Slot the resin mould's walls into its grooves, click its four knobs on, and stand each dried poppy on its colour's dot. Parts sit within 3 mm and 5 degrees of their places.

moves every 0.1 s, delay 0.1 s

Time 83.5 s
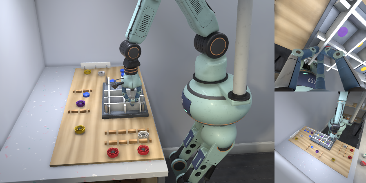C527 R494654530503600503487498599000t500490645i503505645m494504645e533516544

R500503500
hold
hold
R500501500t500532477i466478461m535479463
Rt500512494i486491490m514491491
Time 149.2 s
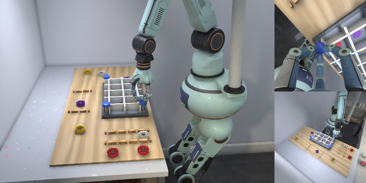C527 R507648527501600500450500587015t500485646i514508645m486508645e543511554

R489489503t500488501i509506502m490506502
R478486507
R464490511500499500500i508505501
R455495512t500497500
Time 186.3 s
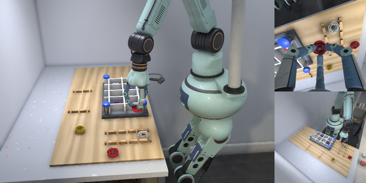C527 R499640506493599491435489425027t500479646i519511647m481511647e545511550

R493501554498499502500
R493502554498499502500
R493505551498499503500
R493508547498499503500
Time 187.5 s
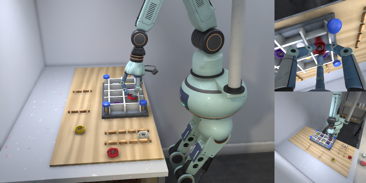C527 R495649538488598485437481424027t500479646i519511647m481511647e542510563

R499517499
R500514500
R500509500
R500505500
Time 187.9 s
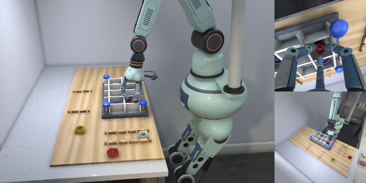C527 R495654538488598486437482424027t500479646i519511647m481511647e537513561

R500502500
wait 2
Ri495497498
Rt500502499i497498498m504498498
Rt500499499i500500499m500500499
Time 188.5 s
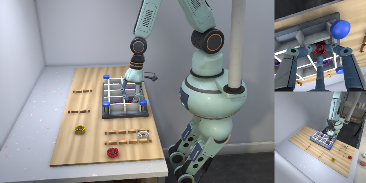C527 R495654538488598486437482424027t500479646i519511647m481511647e536513561

Rt500497500i502502500m498502500
hold
hold
hold
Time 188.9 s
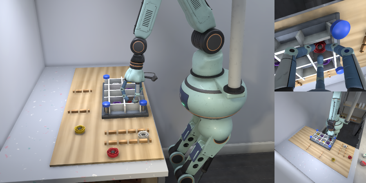C527 R495654538488598486437482424031t500476646i520512646m480512646e536513561

Ri502501500
hold
hold
R499488495t500497500i504502501m497501500
R498477487501500499500i505503501
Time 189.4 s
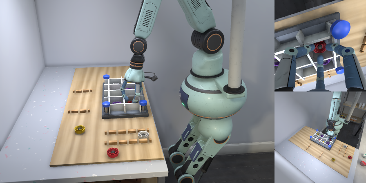C527 R495654538489598486437482424032t500476646i521512646m479512646e538512561

R494481470i503501500
R490491454502500498500i501500500m499501500
R488497446503499497500i499500500
R488499444503499497500i499500500
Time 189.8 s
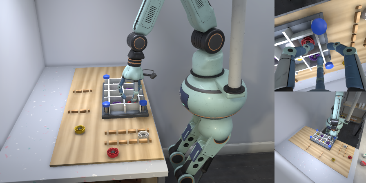C527 R492647523491599489437485424039t500473646i525514647m477513647e539513554

R489500445502500498500
R489500446502500498500
R489500445502499498500
R489500445502499498500
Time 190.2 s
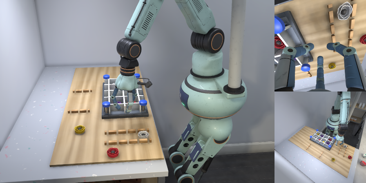C527 R486647496495600494438492422039t500473646i524514647m476514647e534521541

R489500446502500498500
R489500446502500498500
R489502446502499498500
R489504446501499498500
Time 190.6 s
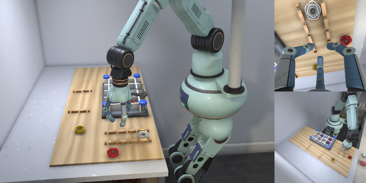C527 R482647476498600498438497422039t500473646i524514647m476514647e530534527

R489512451501500498500
R491519460501500499500
R495523476
R498522492
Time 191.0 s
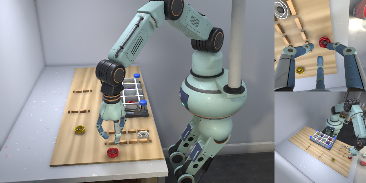C527 R478653456501600501438501421039t500473646i524514647m477514647e526550515

R499513500
hold
R500500500500500500500
hold
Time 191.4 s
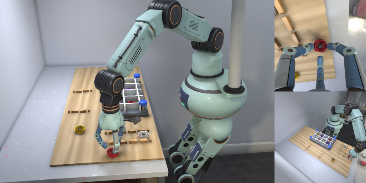C527 R478658456500600500438500421039t500473646i524514647m477514647e525552514

hold
R500507500
R500512500t500504500i496497500m504497500
R500509500500499500500
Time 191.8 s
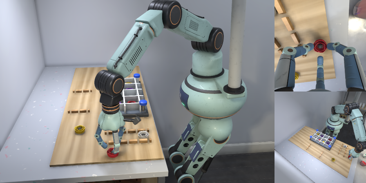C527 R478661456500600501438501421037t500474646i523514647m477513647e525553514

R500503500t500504500i496497500m504497500
Rt500504500i495498500m504498500
Rt500504500i495498500m505498500
Rt500501500i498499499m502499499
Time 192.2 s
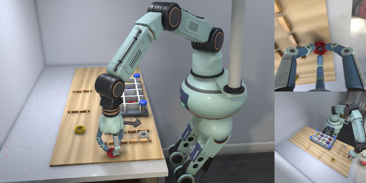C527 R478661456500600500439501421028t500479646i519511647m480511647e525553514

Rt500502499i495497497m505497497
hold
hold
hold
R500500500
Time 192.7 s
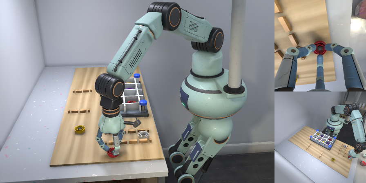C527 R478661456500600501439501421027t500479646i519511646m481511646e525554514

hold
R500499500
R500496500
R500483502
R500470505
R499462516499500500500
